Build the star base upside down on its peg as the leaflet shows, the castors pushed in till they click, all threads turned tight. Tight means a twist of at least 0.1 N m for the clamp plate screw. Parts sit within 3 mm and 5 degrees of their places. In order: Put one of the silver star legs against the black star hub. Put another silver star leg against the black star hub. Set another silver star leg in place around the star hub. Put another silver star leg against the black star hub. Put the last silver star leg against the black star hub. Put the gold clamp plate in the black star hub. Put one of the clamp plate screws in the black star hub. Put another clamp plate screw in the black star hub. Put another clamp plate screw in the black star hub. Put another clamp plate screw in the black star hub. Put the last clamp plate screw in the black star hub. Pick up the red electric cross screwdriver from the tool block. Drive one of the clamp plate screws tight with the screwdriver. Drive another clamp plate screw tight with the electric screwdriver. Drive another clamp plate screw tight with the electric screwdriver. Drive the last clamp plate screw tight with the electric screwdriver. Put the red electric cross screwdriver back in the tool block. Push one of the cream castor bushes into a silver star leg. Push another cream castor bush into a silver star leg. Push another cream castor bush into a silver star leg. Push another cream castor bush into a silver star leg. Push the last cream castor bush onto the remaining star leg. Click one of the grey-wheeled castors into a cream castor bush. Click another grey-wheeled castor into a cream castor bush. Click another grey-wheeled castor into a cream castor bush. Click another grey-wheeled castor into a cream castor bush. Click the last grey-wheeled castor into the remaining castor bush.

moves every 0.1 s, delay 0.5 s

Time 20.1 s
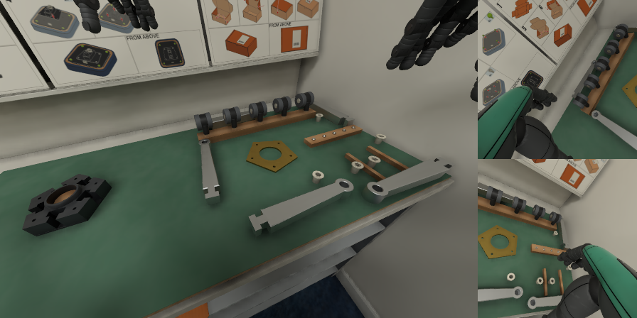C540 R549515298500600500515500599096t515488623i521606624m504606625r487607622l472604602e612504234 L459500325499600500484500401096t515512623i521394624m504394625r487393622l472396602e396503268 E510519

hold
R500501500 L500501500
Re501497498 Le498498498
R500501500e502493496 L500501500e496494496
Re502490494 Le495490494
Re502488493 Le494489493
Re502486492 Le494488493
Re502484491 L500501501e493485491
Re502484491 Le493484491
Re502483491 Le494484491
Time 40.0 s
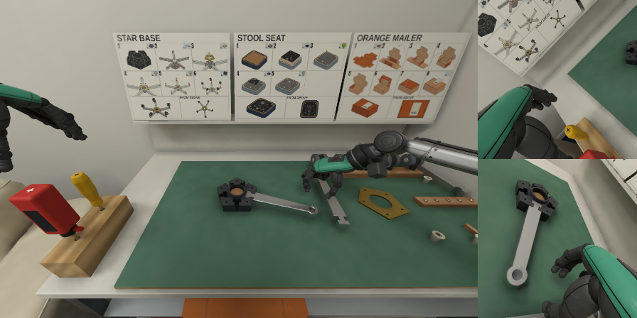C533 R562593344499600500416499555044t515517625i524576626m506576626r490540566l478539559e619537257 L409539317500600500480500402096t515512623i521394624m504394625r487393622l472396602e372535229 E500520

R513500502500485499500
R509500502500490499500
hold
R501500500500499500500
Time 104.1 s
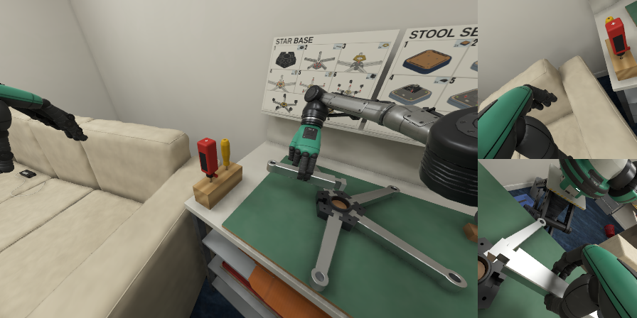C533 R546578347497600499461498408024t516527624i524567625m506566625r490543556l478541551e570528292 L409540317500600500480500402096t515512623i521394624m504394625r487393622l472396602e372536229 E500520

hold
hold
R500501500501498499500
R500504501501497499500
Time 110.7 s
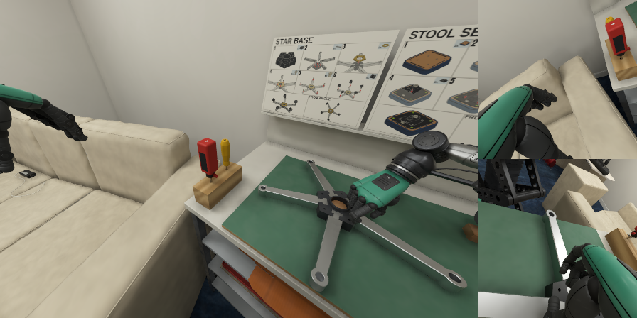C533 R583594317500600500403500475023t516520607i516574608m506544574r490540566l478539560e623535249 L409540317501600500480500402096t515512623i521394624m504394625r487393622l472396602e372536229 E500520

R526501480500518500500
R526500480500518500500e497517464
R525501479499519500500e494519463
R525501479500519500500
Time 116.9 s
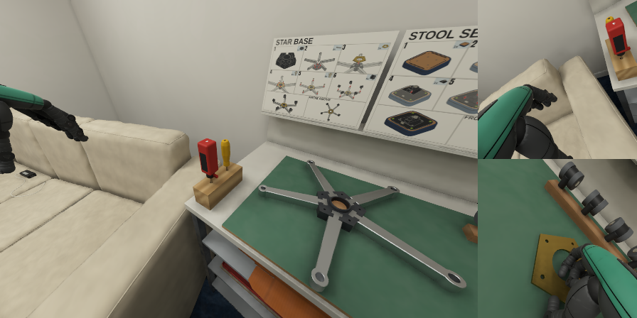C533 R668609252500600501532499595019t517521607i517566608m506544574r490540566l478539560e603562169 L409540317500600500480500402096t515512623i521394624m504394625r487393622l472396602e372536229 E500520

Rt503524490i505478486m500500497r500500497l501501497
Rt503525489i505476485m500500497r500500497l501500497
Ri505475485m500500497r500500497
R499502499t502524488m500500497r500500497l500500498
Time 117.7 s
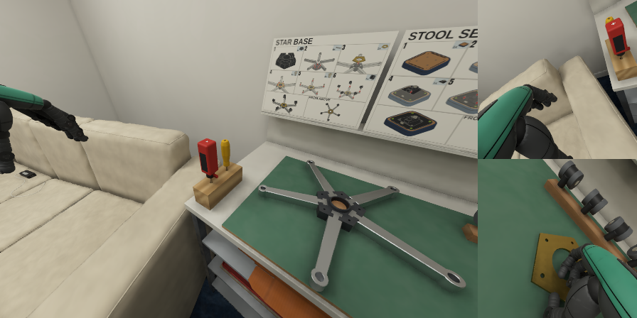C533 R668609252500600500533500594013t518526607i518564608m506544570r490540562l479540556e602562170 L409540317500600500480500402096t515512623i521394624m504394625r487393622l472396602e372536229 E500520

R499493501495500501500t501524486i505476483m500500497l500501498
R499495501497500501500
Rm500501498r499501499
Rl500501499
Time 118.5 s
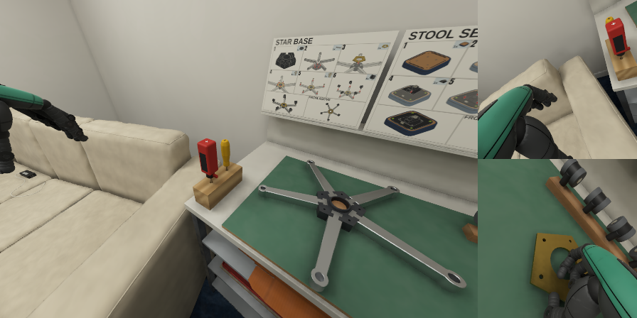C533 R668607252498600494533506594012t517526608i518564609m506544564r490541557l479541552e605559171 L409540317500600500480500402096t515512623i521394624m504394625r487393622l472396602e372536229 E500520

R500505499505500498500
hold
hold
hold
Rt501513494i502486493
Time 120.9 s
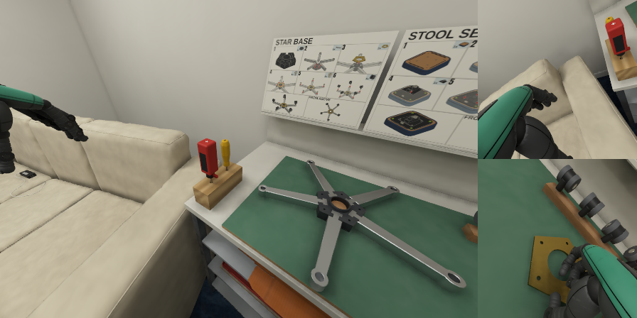C533 R668606252500600500533500594010t517529604i518565603m506543571r490541563l479540557e603560169 L409540317500600500480500402096t515512623i521394624m504394625r487393622l472396602e372536229 E500520

R500500499
R500500498500499500500
hold
hold
hold
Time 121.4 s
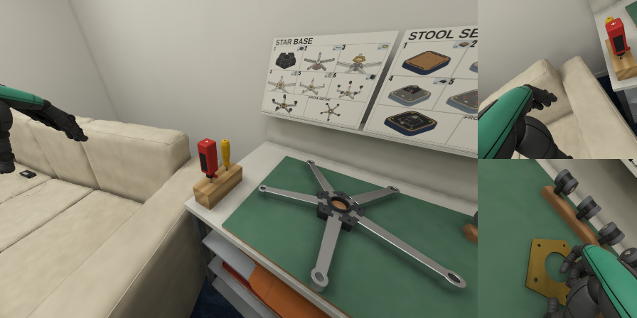C533 R668603252500600500533500594025t517519606i516574608m506543574r490540566l478539560e603559169 L409540317500600500480500402096t515512623i521394624m504394625r487393622l472396602e372536229 E500520

R499505500500497500500
R499511501500495500500
R500512501500496501500
R500510500500497500500
R500509500e498507501
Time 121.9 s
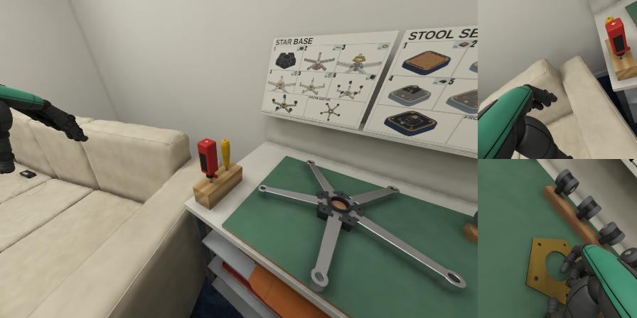C533 R668604251500600500532500595025t517519606i516574608m506543574r490540566l478539560e603560169 L409540317500600500480500402096t515512623i521394624m504394625r487393622l472396602e372536229 E500520

R500507499500500500500
R500504499
hold
hold
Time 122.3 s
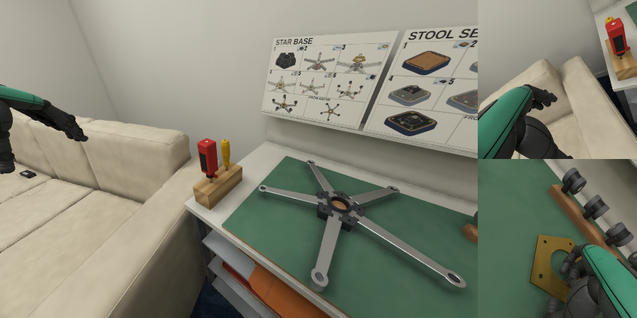C533 R668608251499600500527500596025t517519606i516574608m506543574r490540566l478539560e603561170 L409540317500600500480500402096t515512623i521394624m504394625r487393622l472396602e372536229 E500520

R500501499
R500500498
R500501498i500501501
R500504498i500500501
hold
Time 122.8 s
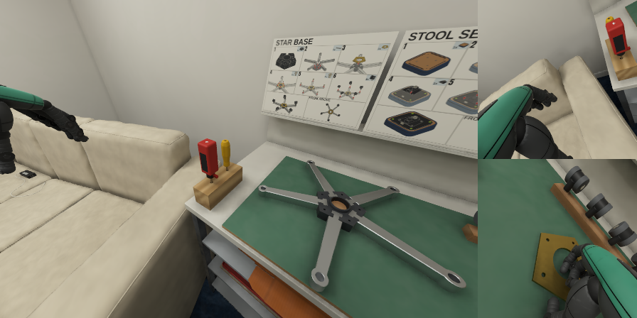C533 R668609252500600501526499597025t517519606i516574607m506543574r490540566l478539560e603563170 L409540317500600500480500402096t515512623i521394624m504394625r487393622l472396602e372536229 E500520

Ri500500502
R500504499
hold
Rt500502500i500498501
Rt500505500i500495501
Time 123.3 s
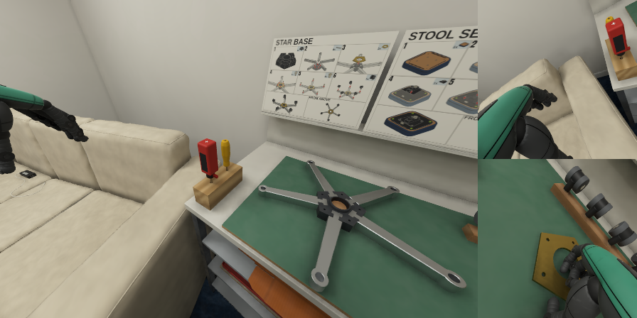C533 R668609251500600501526499597025t517519606i516575607m506543574r490540566l478539560e603563170 L409540317500600500480500402096t515512623i521394624m504394625r487393622l472396602e372536229 E500520

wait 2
Ri500495500
hold
Rt500495500
Ri501496501
hold
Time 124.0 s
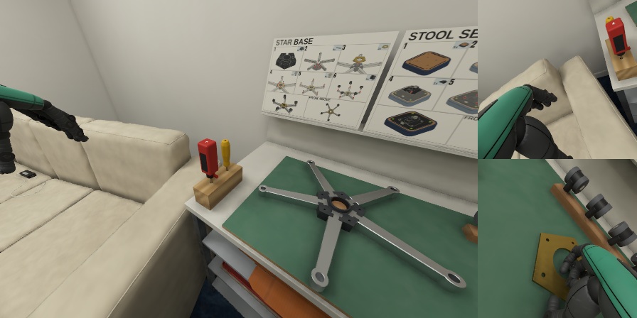C533 R668609252500600501526499597021t517522606i516574607m506543574r490540566l478539560e603563170 L409540317500600500480500402096t515512623i521394624m504394625r487393622l472396602e372536229 E500520

Ri500496501
Ri500496501
hold
Ri501495500
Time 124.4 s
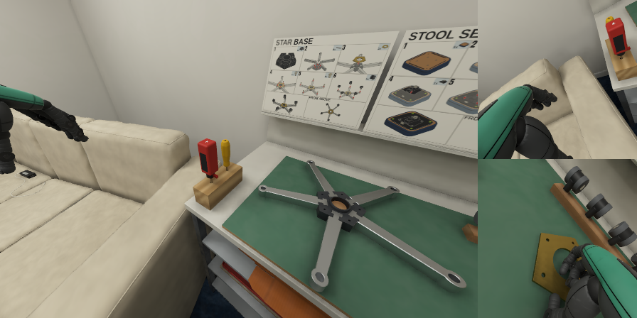C533 R668609252500600501526499597018t517524606i517571607m506543574r490540566l478539560e603563170 L409540317500600500480500402096t515512623i521394624m504394625r487393622l472396602e372536229 E500520

hold
hold
Ri500496501
Rt500504500i500496499r500500499
Rt501514497i502488495m500500497r500500497l501500498
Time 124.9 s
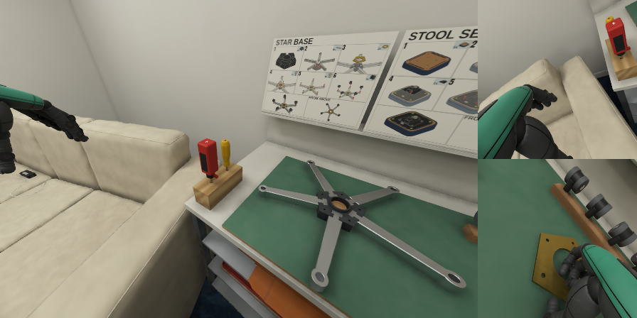C533 R668609252500600501526499597022t517519606i517570607m506543574r490540566l478539560e603563170 L409540317500600500480500402096t515512623i521394624m504394625r487393622l472396602e372536229 E500520

Rt502523493i504480489
Rt502522492i504479488m500500497r500500497l501501497
Rt502523491i504477487m500500497r500500497l501500497
Ri504477487m500500497r500500497
Rt502522490i504476486m500500497r500500497l500500498
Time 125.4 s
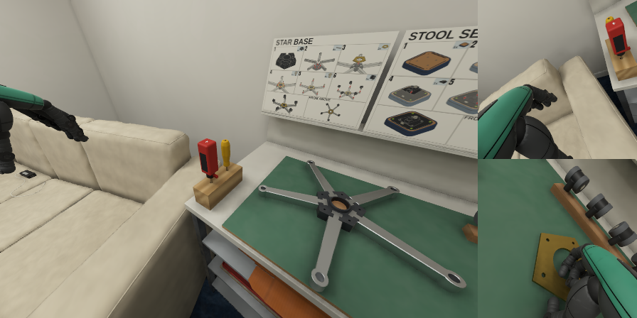C533 R668609252500600501526499597020t517520606i517566607m506543574r490540566l478539560e603562170 L409540317500600500480500402096t515512623i521394624m504394625r487393622l472396602e372536229 E500520

R499503499t502522489m500500497r500500497l500500498
R499501499
R499499500499499501500m500500497r500501497l500501498
R499497502497499501500
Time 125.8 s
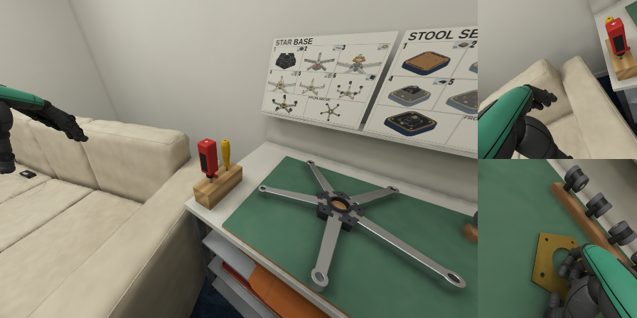C533 R668609251500600501527500596013t518526606i519565607m506543571r490540562l479540556e603562170 L409540317500600500480500402096t515512623i521394624m504394625r487393622l472396602e372536229 E500520

R499495502496499501500i505476484m500500497l500501498
R500493502496499501500
R500495501497500501500t501522487m500501498r499501499l500501499
hold
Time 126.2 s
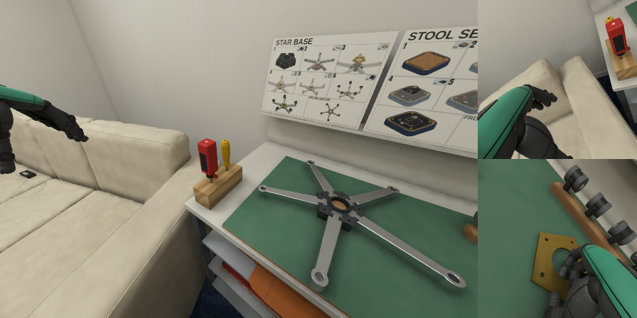C533 R668609251500600500527500596013t518526607i518565608m506544567r490540559l479539554e603562170 L409540317500600500480500402096t515512623i521394624m504394625r487393622l472396602e372536229 E500520

R499498500
Rm500501500r500502499
hold
hold
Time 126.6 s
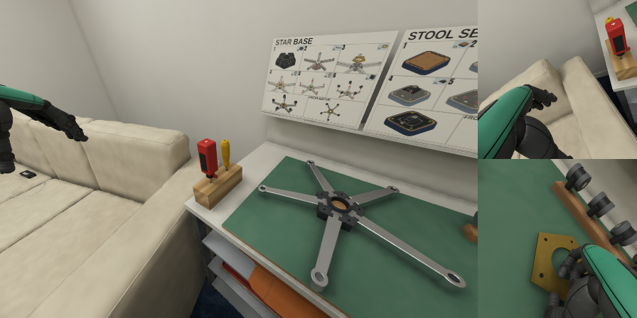C533 R667608251498600495526505596012t518526608i518564608m506544564r491541557l479541552e605560171 L409540317500600500480500402096t515512623i521394624m504394625r487393622l472396602e372536229 E500520

R500493501495499501500
R501488502490499502500
R501485504487499503500
R501484505486500504500
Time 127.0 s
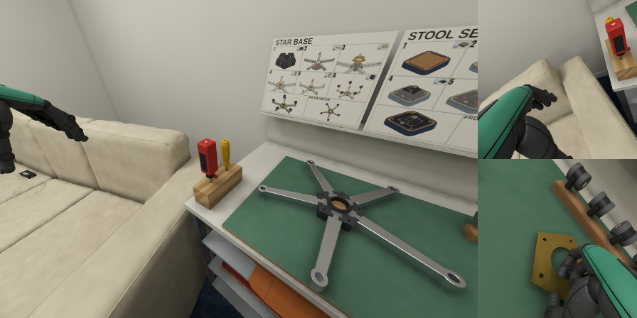C533 R667607252498600494526506596013t517527608i518564609m506545563r490543556l478542551e605559171 L409540317500600500480500402096t515512623i521394624m504394625r487393622l472396602e372536229 E500520

R501484506486500504500
R501485506486500504500
R501484505489500503500
R501483504492500502500e510495516
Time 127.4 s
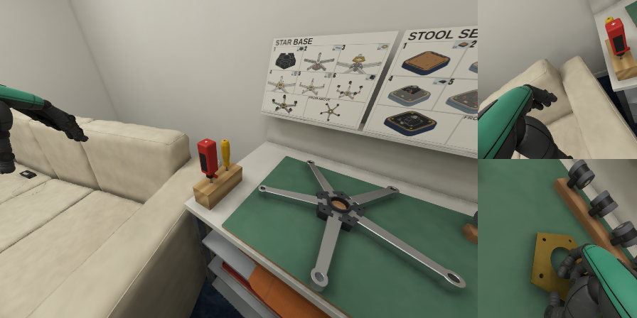C533 R667604252496599484525516595013t517527608i518564609m506545563r490543556l478542551e608556173 L409540317500600500480500402096t515512623i521394624m504394625r487393622l472396602e372536229 E500520

R501482502
R500481501i505475481
R500487500
Rt503518490i505473479
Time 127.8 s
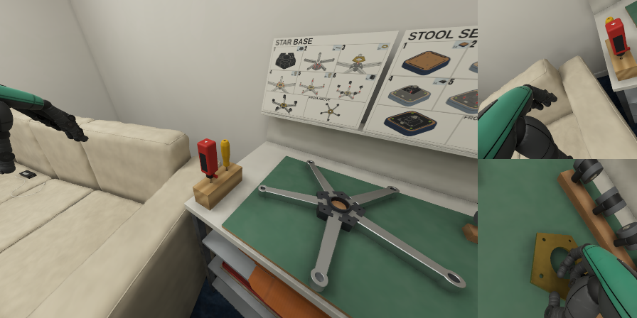C533 R668598253490593464524537590013t517527608i518565609m506545563r490543556l478542551e616548182 L409540317500600500480500402096t515512623i521394624m504394625r487393622l472396602e371536229 E500520

R500498500
hold
hold
hold
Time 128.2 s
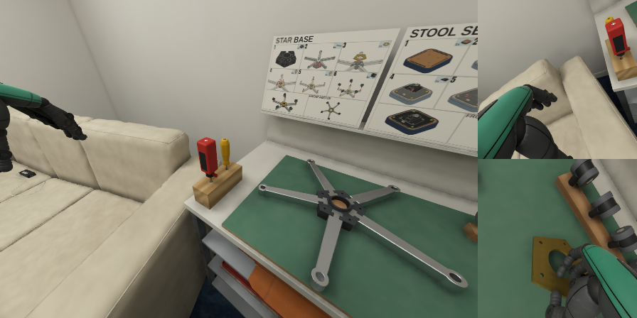C533 R668590254489591460523542588012t516529606i518566611m506545563r490543556l478542551e619545186 L409539317500600500480500402096t515512623i521394624m504394625r487393622l472396602e371535229 E500520

R492498506501501499500
R484498513502502499500
R477498518503502499500
R473499522503503499500t503518492i505474479
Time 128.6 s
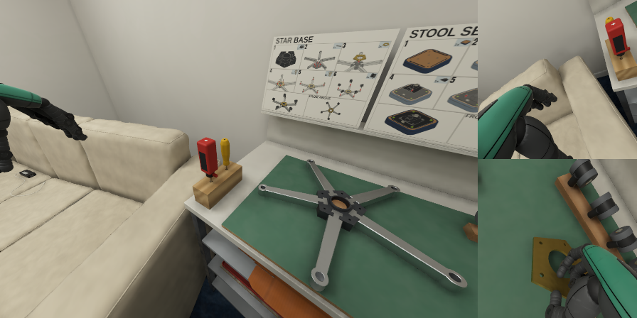C533 R668590254489591460523542588012t516529606i518566611m506545563r490543556l478542551e619545186 L409539317500600500480500402096t515512623i521394624m504394625r487393622l472396602e371535229 E500520

R469499526504504499500
R467499528504504499500e501503502
R465498528504504499500i505473478e502503504
R464498529504504499500e503501505
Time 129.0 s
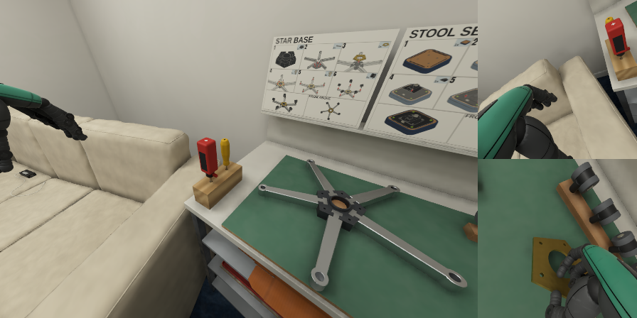C533 R663590257489591461525541588012t516529606i518566611m506545563r490543556l478542551e619545185 L409539317500600500480500402096t515512623i521394624m504394625r487393622l472396602e371535229 E500520

R465499528504504499500e504499507
R465499528504504499500e506498512
R464499528504504498500e506499512
R464498529504504498500e507499515
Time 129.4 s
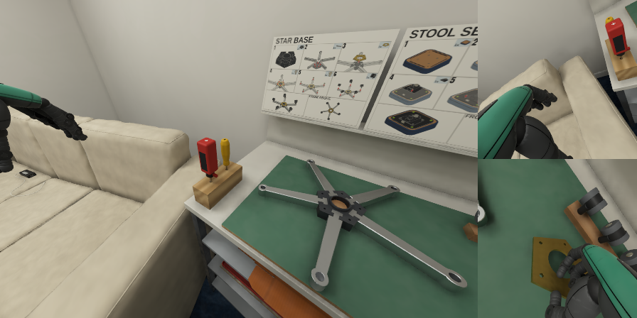C533 R650590269488593466531536588012t516529606i518566611m506545563r490543556l478542551e619545185 L409540317500600500480500402096t515512623i521394624m504394625r487393622l472396602e372535229 E500520

R464499528504504499500
R464498528504504499500i505474477
R464498527504504498500
R463498526504504498500
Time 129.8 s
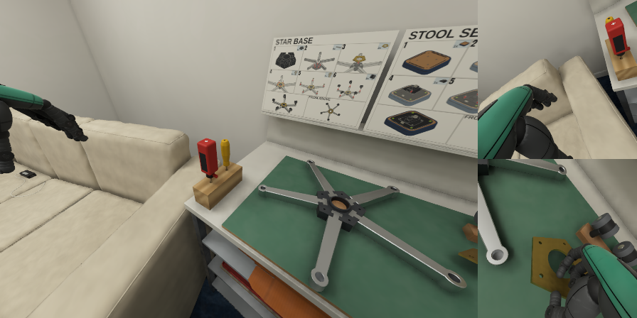C533 R634591281488595471537531588012t516528606i518565611m506545563r490543556l478542551e621545189 L409540317500600500480500402096t515512623i521394624m504394625r487393622l472396602e372536229 E500520

R463498527504504499500
R463499527504504499500
R464499527504504498500
R463498526504504498500
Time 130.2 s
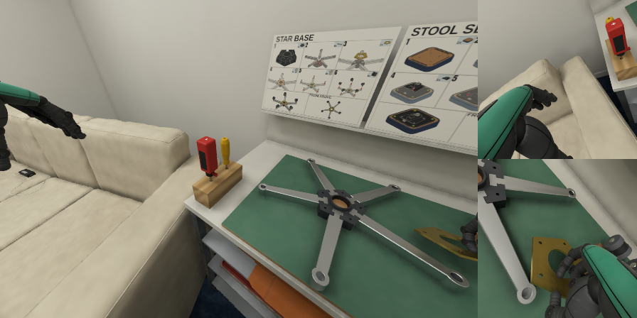C533 R619590293488596476542526587012t516528606i518565611m506545563r490543556l478542551e624543197 L409539316500600500480500402096t515512623i521394624m504394625r487393622l472396602e372535228 E500520

R463498526504504498500
R463499526504504498500
R463499526504504498500e496495546
R464498524503504498500
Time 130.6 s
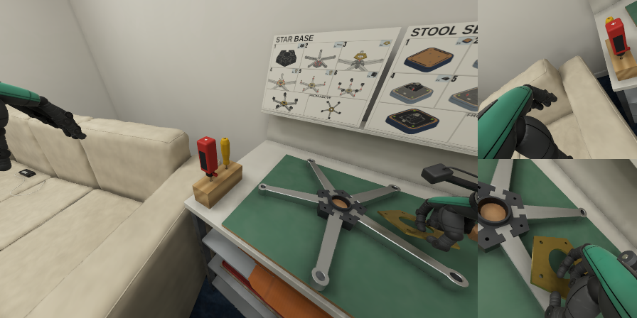C533 R603590305489598482548521585012t516528607i518565610m506545563r490543556l478542551e627541210 L409539316500600500480500402096t515512623i521394624m504394625r487393622l472396602e372535229 E500520

R469497522503503498500
R472500518503503498500
R478498515
R483498511502502499500t504520492
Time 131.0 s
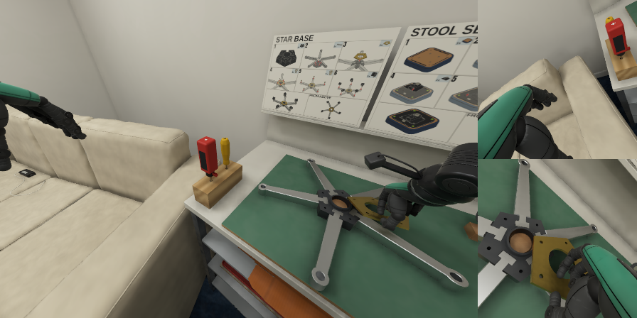C533 R586590316491599487554516583012t516527607i518565610m506545563r490543556l478542551e628541229 L409539316500600500480500402096t515512623i521394624m504394625r487393622l472396602e372535229 E500520

R491498506
hold
R500498500
Rt504522490
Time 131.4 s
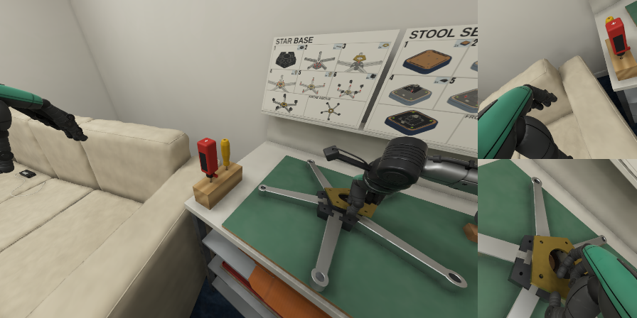C533 R573591326493599491558512580013t516527607i518565610m506545563r490543556l478542551e624540247 L409540317500600500480500402096t515512623i521394624m504394625r487393622l472396602e372536229 E500520

R500499500
R501502500500502501500
R502506500500505503500
R501507500500505502500
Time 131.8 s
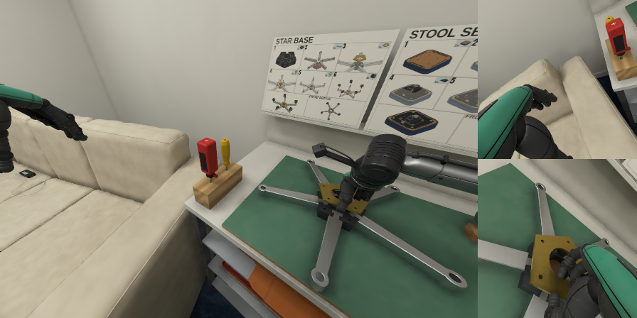C533 R570591328493599492559511580013t517526608i518563609m506545563r490543556l478542551e621539253 L409540317500600500480500402096t515512623i521394624m504394625r487393622l472396602e372535229 E500520

R500505500501503501500
R500504500
R500503499502500499500
R500503499503500498500
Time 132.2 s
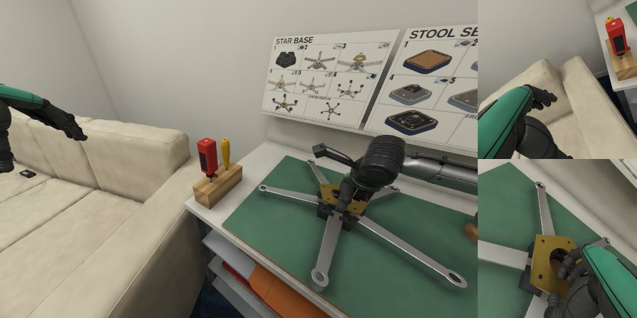C533 R570592328491599491561512578013t517526608i518563609m506545563r490543556l478542551e621540253 L409540317500600500480500402096t515512623i521394624m504394625r487393622l472396602e372535229 E500520

R499503499503500498500
R499503499502500498500
R499502499502500498500
hold
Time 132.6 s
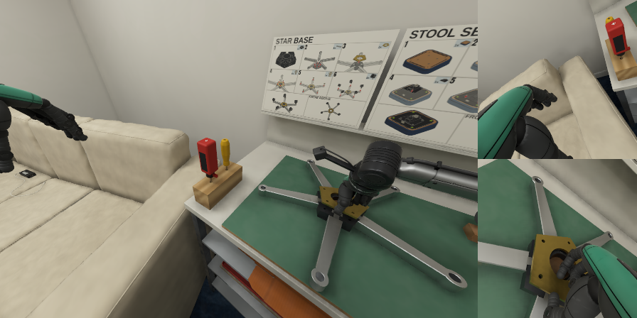C533 R570595329489599492564513576013t518526608i518563609m506545563r490543556l478542551e621541253 L409540317500600500480500402096t515512623i521394624m504394625r487393622l472396602e372535229 E500520

R500499499
hold
hold
R500500500500500500500t502517492i504481486
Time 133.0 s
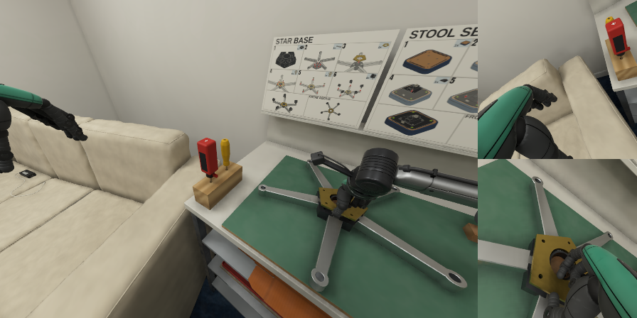C533 R570597329491600495564509576013t518526608i518563609m506545563r490543556l478542551e621541253 L409540317500600500480500402096t515512623i521394624m504394625r487393622l472396602e372535229 E500520

R499501499t501506498i501493496
R500500499t500499500i500501500
R500500500t500498500
R501500501t499497500i500503500
R501502501t499495500i499508500m500499504r500499502l500499502
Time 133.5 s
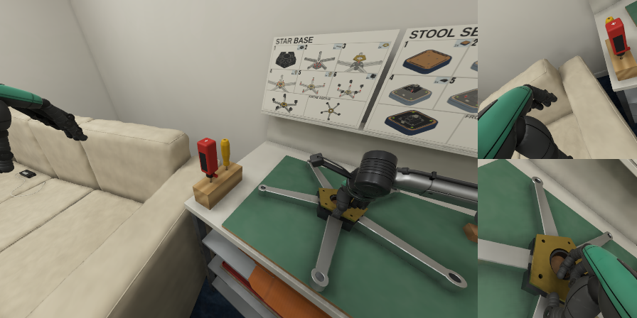C533 R570597328492600496564508576013t518526608i518563609m506545563r490543556l478542551e621541253 L409540317500600500480500402096t515512623i521394624m504394625r487393622l472396602e372535229 E500520

R502504502t499497499m500498507r500498506l500499503
R502504502t499499498i499505499m500498507r500498504l501497504
R501503501m500500506r500497504l501499505
R501503501m500500505r500498504l500500503
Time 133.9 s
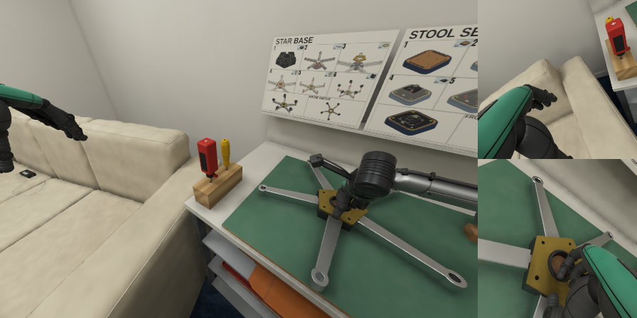C533 R570598329492600496564508576015t518525608i518564608m506545563r490543556l478542551e621542253 L409540317500600500480500402096t515512623i521394624m504394625r487393622l472396602e372536229 E500520

Rl500500503
R500501500
R499500499r500500502
R499498498l501500501
